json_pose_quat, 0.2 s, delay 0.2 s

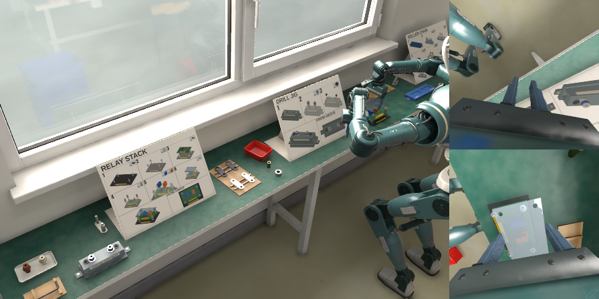R 473 -53 79, 1 0 -100, 100 2 1, 81. L 304 320 130, 0 0 -100, 72 69 0, 24. Base. Camera -602 1675 1229, 64 -46 -61, -58 -81 0
{"right": {"position": [0.473, -0.053, 0.079], "rotation": [0.001, 0.699, 0.715, 0.004], "gripper": 0.081}, "left": {"position": [0.304, 0.320, 0.130], "rotation": [0.000, 0.392, 0.920, -0.001], "gripper": 0.024}, "base": [0.000, 0.000, 0.000]}

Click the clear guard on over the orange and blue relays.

{"right": {"position": [0.461, -0.056, 0.074], "gripper": 0.070}}
